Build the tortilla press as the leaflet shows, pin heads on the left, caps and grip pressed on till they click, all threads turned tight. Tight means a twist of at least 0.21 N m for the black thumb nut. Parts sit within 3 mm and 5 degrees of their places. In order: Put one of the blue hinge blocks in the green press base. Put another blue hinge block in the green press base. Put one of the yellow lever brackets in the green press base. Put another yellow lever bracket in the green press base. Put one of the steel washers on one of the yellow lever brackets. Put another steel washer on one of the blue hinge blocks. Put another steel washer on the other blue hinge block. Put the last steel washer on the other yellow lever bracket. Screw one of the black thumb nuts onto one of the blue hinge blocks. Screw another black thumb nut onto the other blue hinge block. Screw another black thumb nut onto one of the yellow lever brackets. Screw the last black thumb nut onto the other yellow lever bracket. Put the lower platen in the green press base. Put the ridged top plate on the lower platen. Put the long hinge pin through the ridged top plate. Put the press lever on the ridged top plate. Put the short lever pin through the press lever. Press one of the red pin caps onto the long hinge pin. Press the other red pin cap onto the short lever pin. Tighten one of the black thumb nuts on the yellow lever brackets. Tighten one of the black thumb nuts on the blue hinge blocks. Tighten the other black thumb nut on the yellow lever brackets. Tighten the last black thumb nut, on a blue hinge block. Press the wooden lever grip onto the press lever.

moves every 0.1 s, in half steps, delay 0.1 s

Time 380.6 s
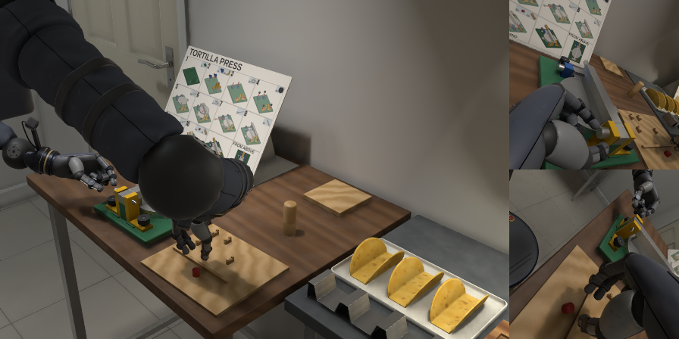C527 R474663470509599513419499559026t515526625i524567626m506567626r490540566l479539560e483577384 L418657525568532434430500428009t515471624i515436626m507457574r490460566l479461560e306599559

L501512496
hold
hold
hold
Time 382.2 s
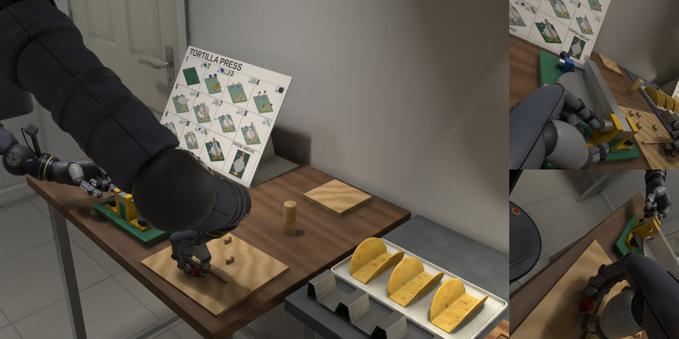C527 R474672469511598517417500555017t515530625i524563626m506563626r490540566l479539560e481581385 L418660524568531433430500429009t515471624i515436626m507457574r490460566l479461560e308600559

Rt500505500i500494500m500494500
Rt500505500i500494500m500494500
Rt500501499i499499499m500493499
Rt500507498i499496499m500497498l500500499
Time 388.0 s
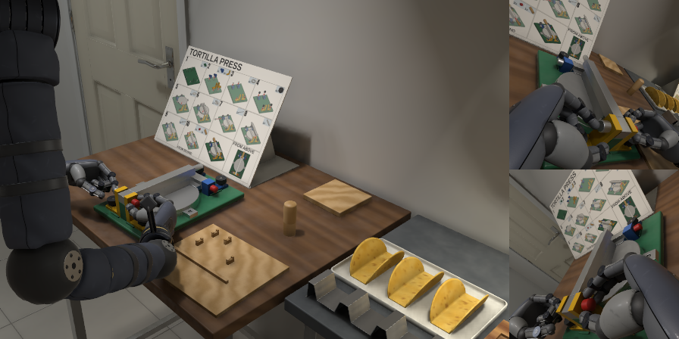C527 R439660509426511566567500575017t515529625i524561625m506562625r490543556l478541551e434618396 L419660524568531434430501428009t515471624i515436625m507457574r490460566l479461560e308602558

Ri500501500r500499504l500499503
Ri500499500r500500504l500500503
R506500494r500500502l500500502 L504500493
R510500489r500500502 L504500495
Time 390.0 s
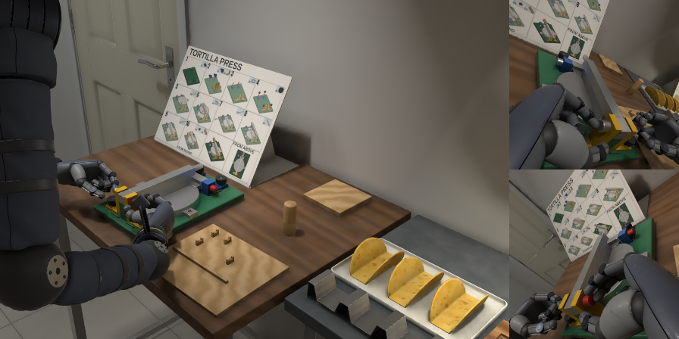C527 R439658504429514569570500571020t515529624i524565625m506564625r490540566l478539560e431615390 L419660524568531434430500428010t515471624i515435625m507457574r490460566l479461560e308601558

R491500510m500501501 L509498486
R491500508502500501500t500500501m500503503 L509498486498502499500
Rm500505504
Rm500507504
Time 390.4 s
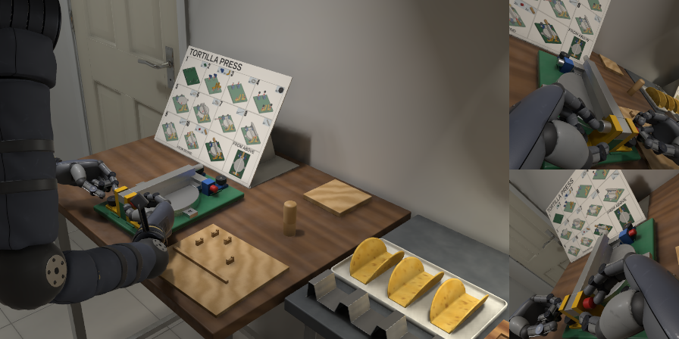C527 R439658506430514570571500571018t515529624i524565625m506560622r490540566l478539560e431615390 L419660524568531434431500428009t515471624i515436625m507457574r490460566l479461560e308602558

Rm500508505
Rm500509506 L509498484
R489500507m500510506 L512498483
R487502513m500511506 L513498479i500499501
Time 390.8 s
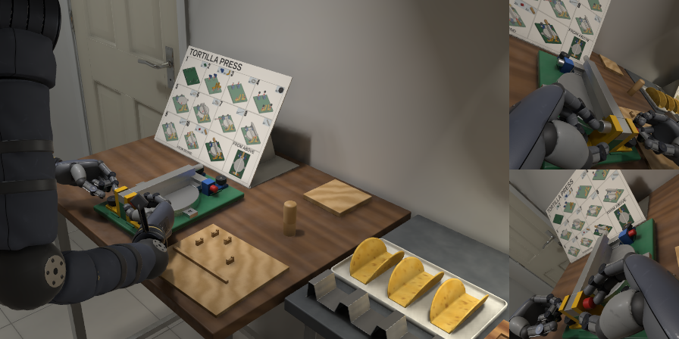C527 R439658505430514570571499571018t515529625i524565625m506560623r490540566l478539560e431615390 L419660524569531434431500428009t515471624i515436625m507457574r490460566l479461560e308602558

R484502518m501512506 L516498478
R481502519m501514507 L516498476
R481502519m501517508 L519500473
R479502520m501519509 L520498471i499497501
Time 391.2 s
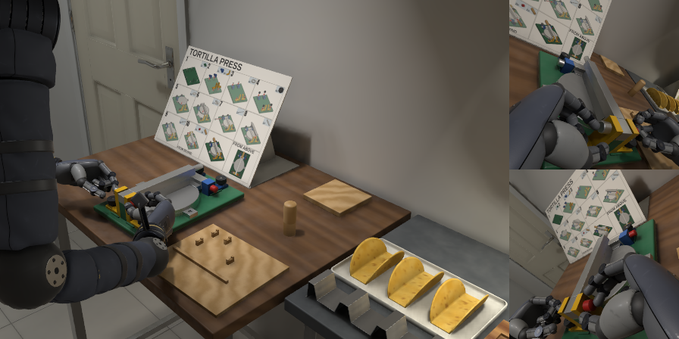C527 R440658507430515570571499570016t515529625i524565625m506556621r490540566l478539560e431616391 L419660524569532435431500427009t515471624i515437625m507457574r490460566l479461560e308602557

Rm501523510 L520498471
Rm501526512
Rm501528512 Li499496501
Rm500530512 Li499495501
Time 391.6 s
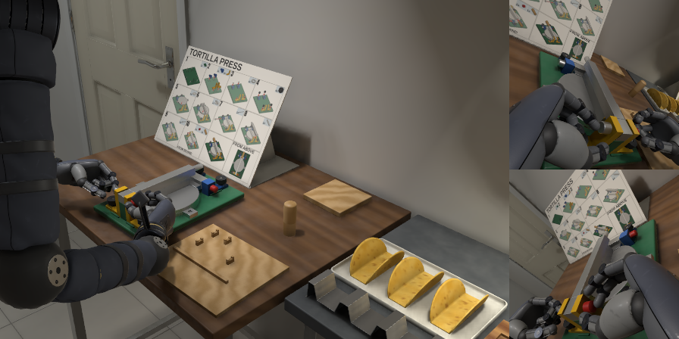C527 R440658507430515570571499570016t515529625i524565625m506554619r490540566l478539560e431616392 L420660524569532435432501427008t515471624i515438625m507457574r490460566l479461560e308602557

Rm500531512
R481502506m500532512 L515498473i499494502
R485502499m500533511e500498500 L511498478
R489502496m500532510 L510498482
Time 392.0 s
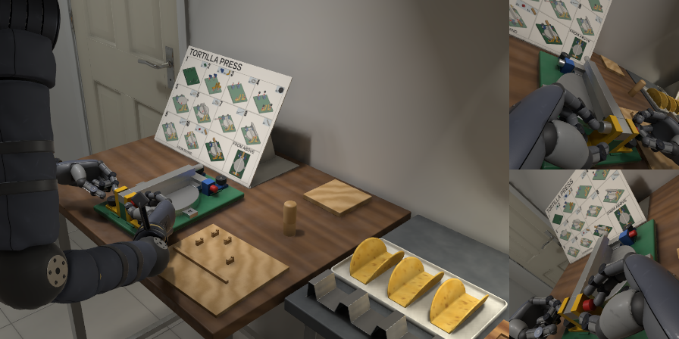C527 R440658506430515570571499570018t515529625i524565625m506559622r490540566l478539560e431616391 L419660524569532435431500427009t515471624i515437625m507457574r490460566l479461560e308602557

R493500496 L508498488i499495502
R499500496m501526506 L507498492
R508500490m501495499 L506500496
R511500487500500500500m500480496 L505500497
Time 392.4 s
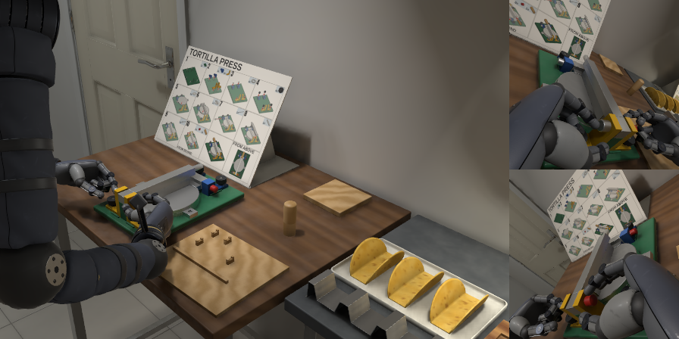C527 R439658505430514570570499571033t515529625i524565625m506589631r490540566l478539560e431615390 L419660524568531434430500428010t515471624i515435626m507457574r490460566l479461560e308601557

Rm500478495
Li500499500
L504498495
L504494495i500500499
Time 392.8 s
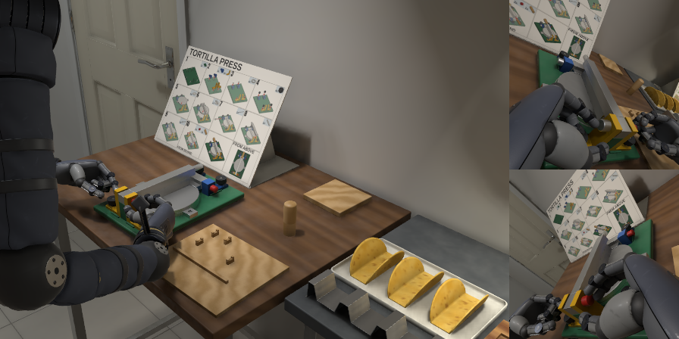C527 R440658504430514570570499571021t515529625i524565625m507566626r490540566l478539560e431614389 L419660524568531434430500428011t515471624i515433627m507457574r490460566l479461560e308601558

L498466499
L494438504i500501499
L494430506i500501500
L495438503i500502500
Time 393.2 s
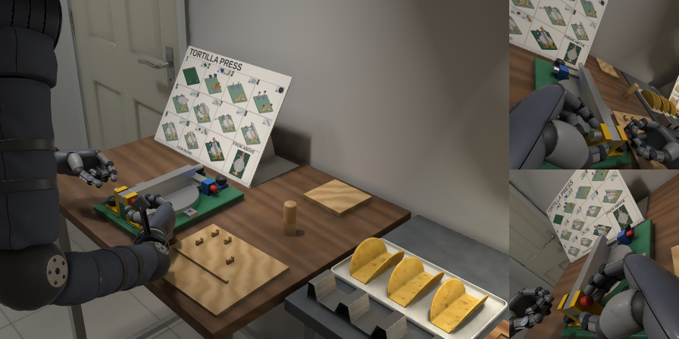C527 R440658503430514570570499571021t515529625i524565625m507565626r490540566l478539560e431614389 L418651524568531433430500429010t515471624i515434625m507457574r490460566l479461560e305598559

R497500501 L497464501
L499488502
L502498501
hold
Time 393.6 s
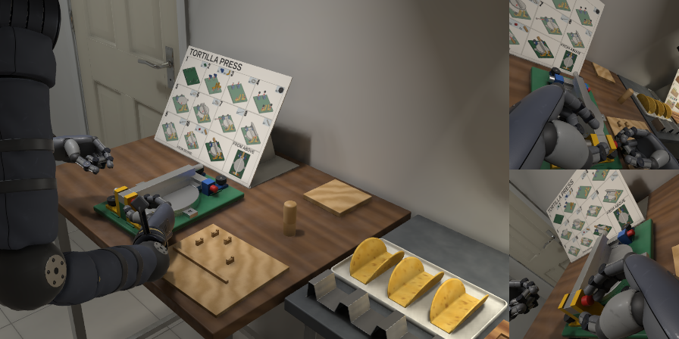C527 R440658504430514570570499571021t515529625i524565625m507565626r490540566l478539560e431614389 L417645525568531433430500429010t515471624i515435626m507457574r490460566l479461560e301595558

hold
Lt500504501i500494501m499500504
R500500500 Lt500517502i499481502m499496521
Lt500531501i505469501m497475542
Lt500535498i508468498m499451546
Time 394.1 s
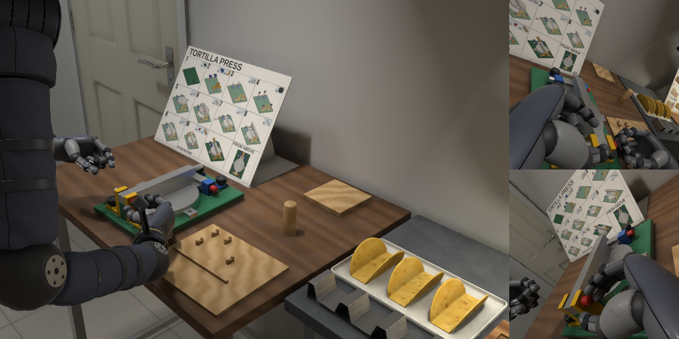C527 R440658504430514570570499571021t515529625i524565625m507565626r490540566l478539560e431614389 L418645524568531433430500429018t515476625i515428627m506457581r490460566l479461560e301595558

Lt500526496i507477496m499447529
Li505488497m503459509
Lm502479500
hold
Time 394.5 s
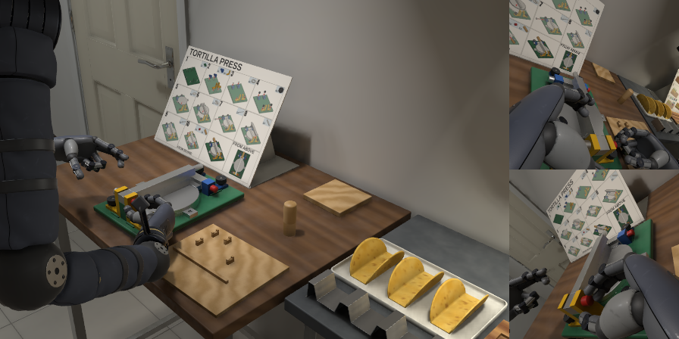C527 R440658503430514570570499571021t515529625i524565625m507565626r490540566l478539560e431614389 L418645524568531433430500429096t515510623i522395624m505403626r490460566l479461560e301595558

hold
hold
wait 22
Le490508478
Le483514463
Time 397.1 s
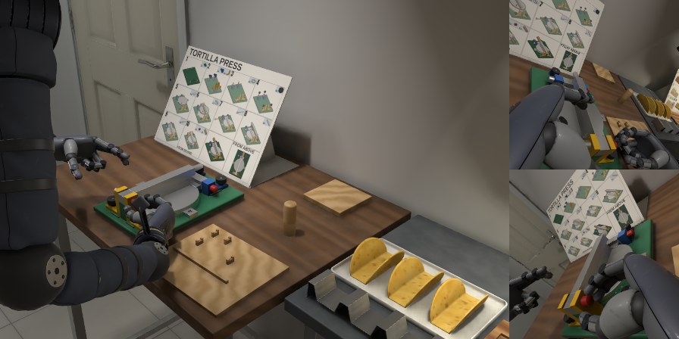C527 R440658504430514570570499571021t515529625i524565625m507565626r490540566l478539560e431614389 L418645525568531433430500429096t515512623i524394624m506394625r490460566l479461560e301595558

Le485514463
Le489512469
Le490510472
hold
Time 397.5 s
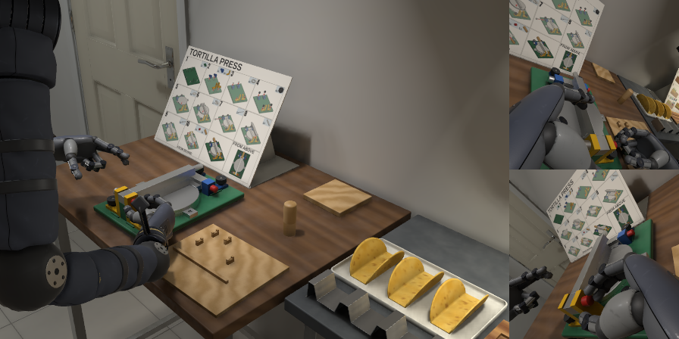C527 R440658503430514570570499571021t515529625i524565625m507565626r490540566l478539560e431614389 L418645524568531433430500429096t515512623i524394624m506394625r490460566l479461560e298598551

Le494506479
hold
Le494508479
hold
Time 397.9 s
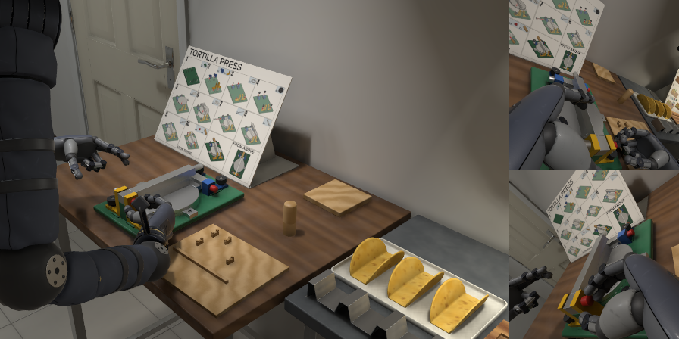C527 R440658504430514570570499571021t515529625i524565625m507565626r490540566l478539560e431614389 L418645524568531433430500429096t515512623i524394624m506394625r490460566l479461560e296599547

L503498503501498503500t500488502i500505501m500505500e497506482
L516492516506496506500t500481502i500512501m500512500e502508486
L529486526512492514500i500513501m500512500
L532484525523484526500t500487500i500512500m500512500
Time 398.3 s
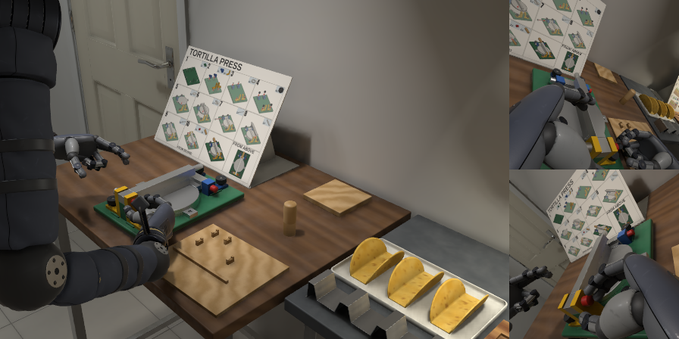C527 R440658503430514570570499571021t515529625i524565625m507565626r490540566l478539560e431614389 L419644526568534435431500428088t515502624i523400625m506399625r490460566l479461560e296600544

L527488519531476535500t500488500i500512500m500512500
L519492513533474542500t500487500i500511500m500512500
L515496507532474544500t500487500i500512500m500512500
L511502504529474547500t500491500i500512500m500512500
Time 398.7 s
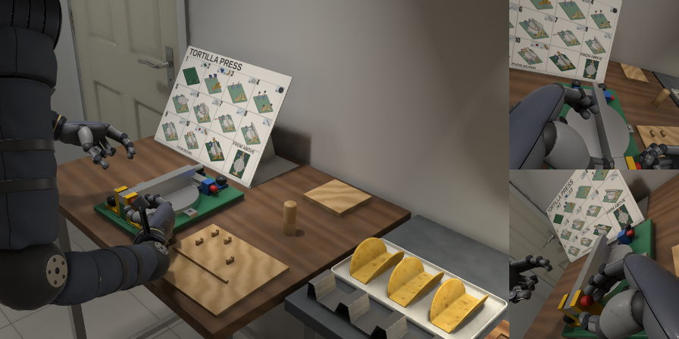C527 R440658504430514570570499571021t515529625i524565625m507565626r490540566l478539560e431614389 L425643531565561454442500418055t515486625i523416625m506415625r490460566l479461560e299608531

L510508501524474548500t500498500i500511500m500512500e575552424
L507510498524474550500t500498500i500505500m500505500e588548430
L506514494522474549500t500501500i500501500e596542456
L502518488519474550500t501492498i500503499m500503499r500500499l500500499e600536497
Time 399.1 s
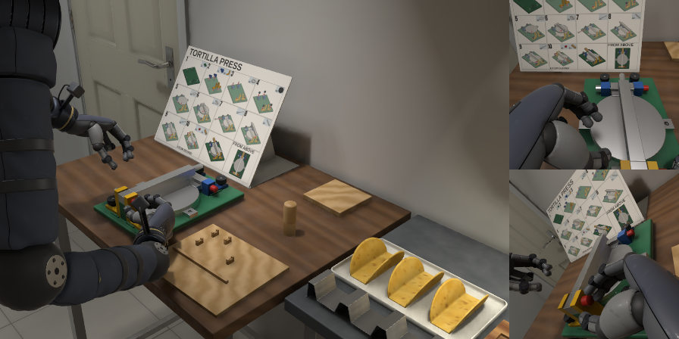C527 R440658504430514570570499571021t515529625i524565625m507565626r490540566l478539560e431614389 L426645533545587480460500409035t515478625i523429626m506428625r490460566l479461560e314619515

L498522487517476552500t500498500i500502500m500503500r500499500l500500501e601530518
L492530485514476549500t501492498i500505499m500505498r500500499l500500499e590522502
L490534480510480541500t500501500i500499500m501500500r500500501l500500501
L485534476505488529500t500502500i500499500m500499500
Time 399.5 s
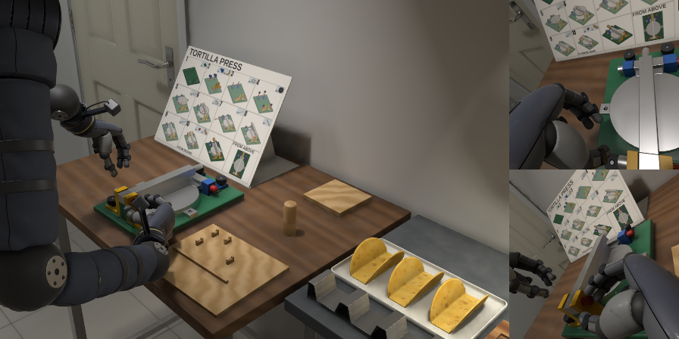C527 R440658504430514570570499571021t515529625i524565625m507565626r490540566l478539560e431614389 L424650531514599497478500402028t515474624i523431625m506431625r490460566l479461560e334625514

L482528477501494515500
L487518487500498506500t500503501
hold
hold
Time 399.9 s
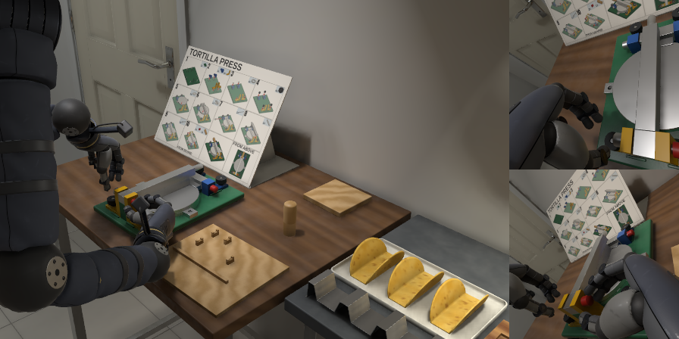C527 R440658503430514570570499571021t515529625i524565625m507565626r490540566l478539560e431614389 L421655527500600500484500401030t515476624i523430625m506430625r490460567l479461560e338625510

hold
hold
L499502497
L498522499
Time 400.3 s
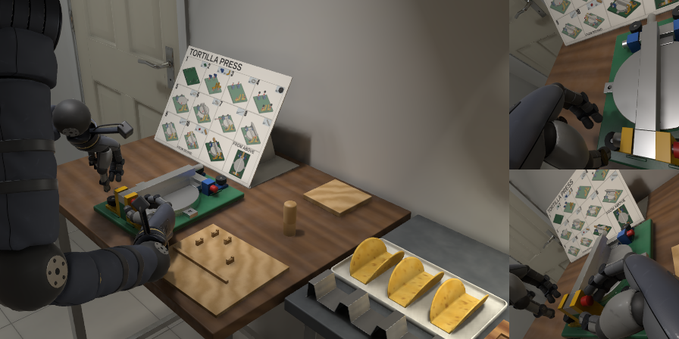C527 R440658504430514570570499571021t515529625i524565625m507565626r490540566l478539560e431614389 L421656527500600500484500401031t515476624i523430625m506430625r490460567l479461560e338625510

L498542499
L500550500
L500548500501500498500
L500530500
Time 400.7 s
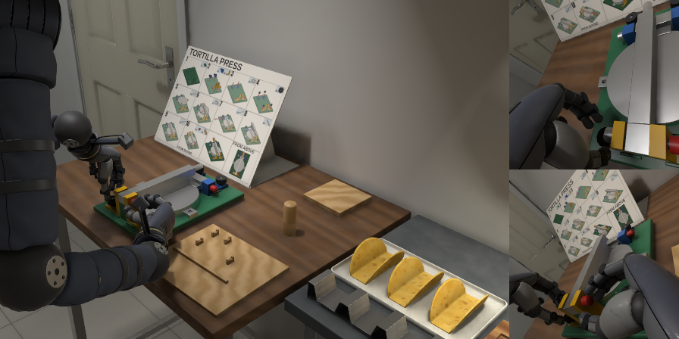C527 R440658504430514570570499571021t515529625i524565625m507565626r490540566l478539560e431614389 L421663527500600500484500401031t515476624i523430625m506430625r490460567l479461560e336625510

hold
hold
hold
Lt500495500i500504500m500504500
hold
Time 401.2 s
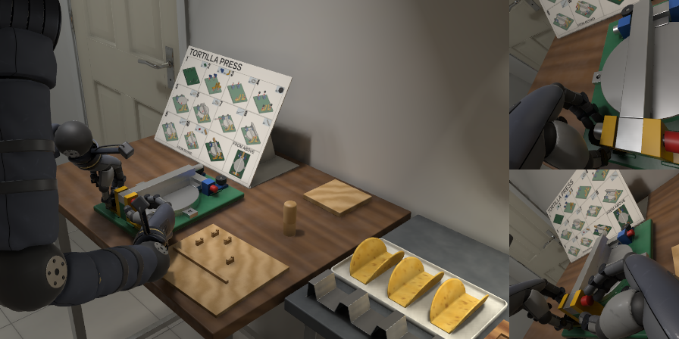C527 R440658503430514570570499571021t515529625i524565625m507565626r490540566l478539560e431614389 L421667527500600500484500401031t515476624i523430625m506430625r490460567l479461560e336625509

Lt500495500i500504500m500504500
Lt500498500i500504500m500504500
Lt500501500i500504500m500504500
Lt500501500i500499500m500504500
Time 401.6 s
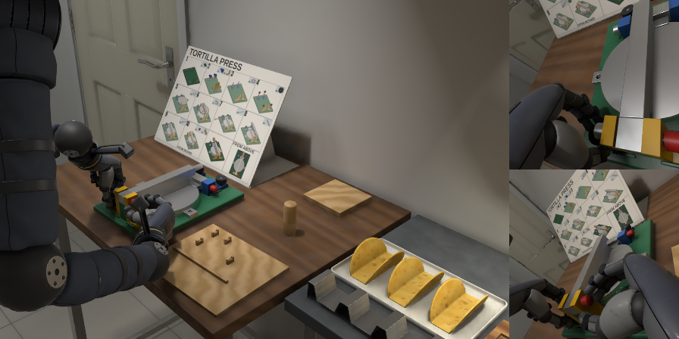C527 R440658503430514570570499571021t515529625i524565625m507565626r490540566l478539560e431614389 L421667527500600500484500401023t515474625i524435625m506436625r490460567l479461560e335625509

Lt500493498i500502499m500501499r500500499l500500499
Lt502480494i499507498m500506497r500500497l500500497
Lt502475492i499511497m500508496l501500497
Lt502478493r500500497
L499500502500518500500m500509496r500500497l501499497e488498525
L499500504500546500500r500500497
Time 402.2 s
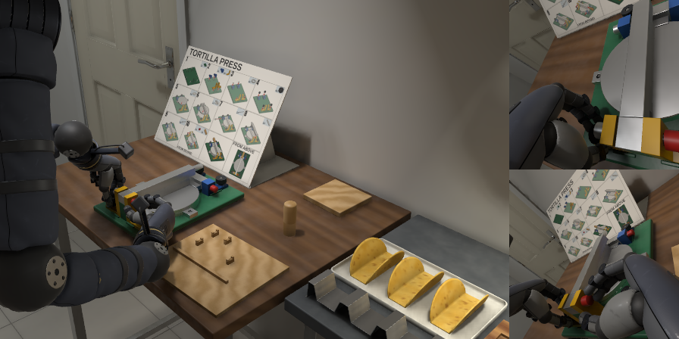C527 R440658503430514570570499571021t515529625i524565625m507565626r490540566l478539560e431614389 L420667527500600500484500401019t514470624i524436625m506436625r490460564l479461557e335625509

L501500504500570500500t503478492i498511496m499509496r500500497
L501500504500586500500t501475491i498513496m499509497r500500497l500500498e449478605
L501498503500592500500t498472489i498515495m500509497l500500498
L504498501500590500500t495472489i498517495r500499497l500500498
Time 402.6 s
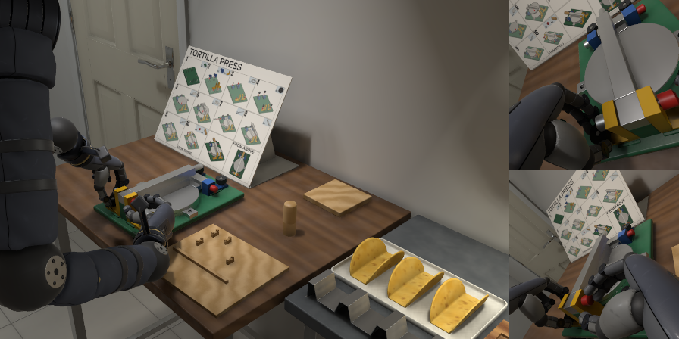C527 R440658503430514570570499571021t515529625i524565625m507565626r490540566l478539560e431614389 L420667527500600500442500419017t521470624i524435625m505440623r491460560l479460554e326622525

L504498501498580499500t492473489i497517494l500499498e481458611
L504498499499568497500t488473489m501505497
L506498496499548497500t484474489i497518493r499499499
Lt481475489i498519493m501502498l500499499
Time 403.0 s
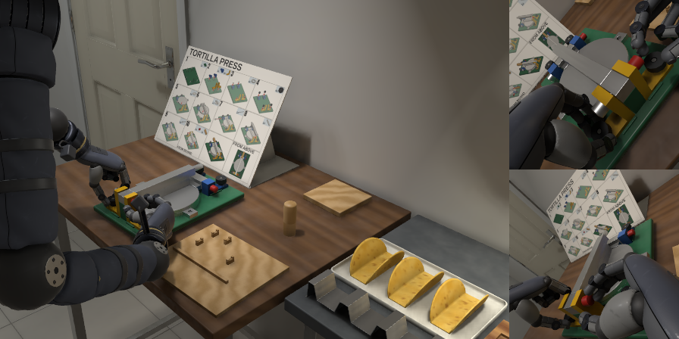C527 R440658504430514570570499571021t515529625i524565625m507565626r490540566l478539560e431614389 L420667528500600501407500463012t530466623i523434625m505444623r491459557l479459552e321614548

L504496493500508500500t478475489m501501499r499499499
hold
hold
L501500498500500500500t477476489r500498499
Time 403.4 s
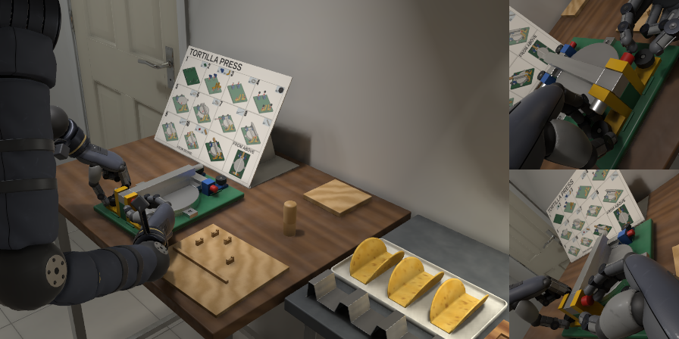C527 R440658504430514570570499571021t515529625i524565625m507565626r490540566l478539560e431614389 L420667529500600501404500472011t531465623i523434625m505445623r490458556l478458551e321613551

hold
hold
hold
L500500500500500500500
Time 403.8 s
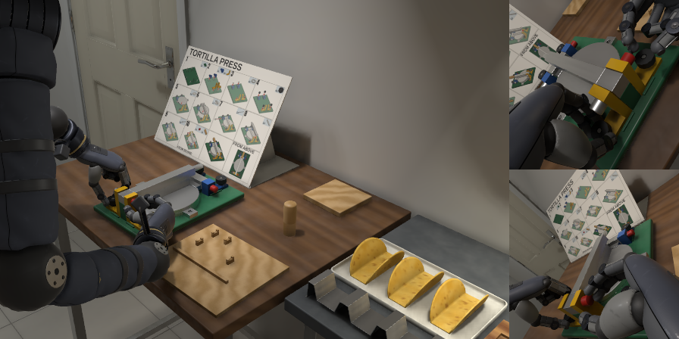C527 R440658503430514570570499571021t515529625i524565625m507565626r490540566l478539560e431614389 L420667528500600501404500471012t530466623i523433625m505444623r490457556l478458551e321613550

hold
hold
hold
L503498497498498499500t489482494i499514496m501501499
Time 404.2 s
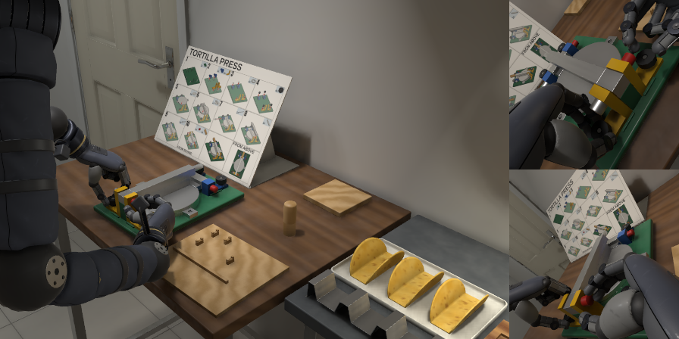C527 R440658503430514570570499571021t515529625i524565625m507565626r490540566l478539560e431614389 L420667528500600502405501469012t530466623i523433625m505444623r490457556l478458551e321613550

L506498496498494499500t495495499i500504499m501500500
L506498494498488499500t500501500i500499500m500499500
L506496494498486499500t499502500i500497500m500497500
L504498493498484499500t499503500i500496500m500495500
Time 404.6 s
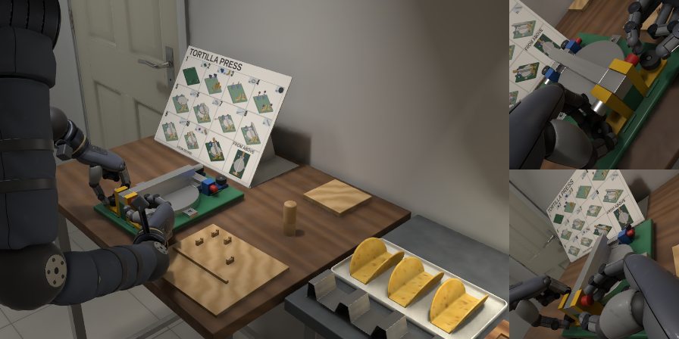C527 R440658504430514570570499571021t515529625i524565625m507565626r490540566l478539560e431614389 L420667529500600501407500463013t531467623i523433625m505444623r490457556l478458551e321614547

L504498493500482500500t498505500i500495500m500493501
L506496496500480500500t492507501i500497500m501487502r500501502l500501501
L506494496500480500500t488506501i500501500m501486502r500502506l501502505
L504474501500486500500t488504501m501491502r500502504l500502504
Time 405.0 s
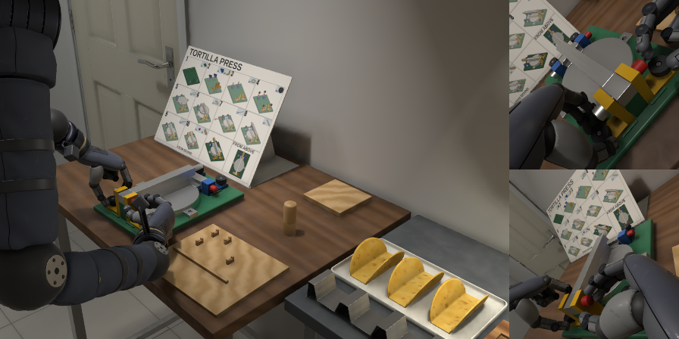C527 R440658504430514570570499571021t515529625i524565625m507565626r490540566l478539560e431614389 L420666528500600500413500451025t529472623i523428625m505437624r490457556l478458551e322617542

L509448511500498500500t492502501m501498501r500502506l501502506
L535438535500512500500t496501500r500501505e536496543
L562444556500522500500t498500500l501500504e558490567
L578456570500526500500i501500500l500500502e567484572
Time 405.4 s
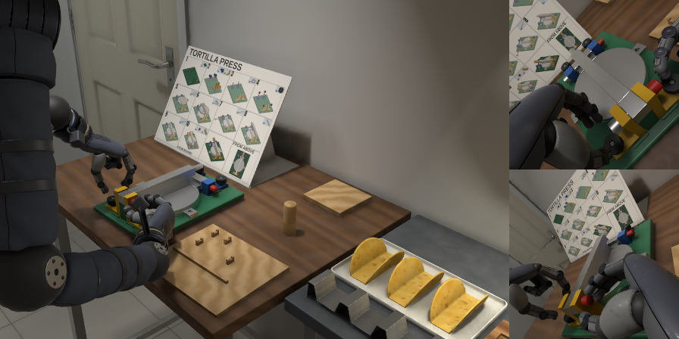C527 R440658503430514570570499571021t515529625i524565625m507565626r490540566l478539560e431614389 L424658531500600500414500450032t517477624i523430625m506429625r490460563l479461557e326618544

L583470573500528500500t499500500r500500502e568478570
L585480576500530500500r500500501
L584486578500530500500
L583494575498528499500
